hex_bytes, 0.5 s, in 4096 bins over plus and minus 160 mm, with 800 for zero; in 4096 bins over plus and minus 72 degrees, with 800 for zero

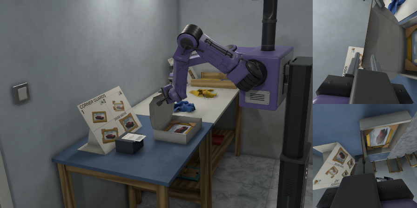R 81 546 1925, -28 76 -58, 91 1 -42, 6. L 7 487 1668, -38 27 88, 32 94 -15, 30. Base. Camera 757, -2 31 95, 100 5 0

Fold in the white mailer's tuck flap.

800800800800800800FFF6A281D66D62F80A682A64800800800
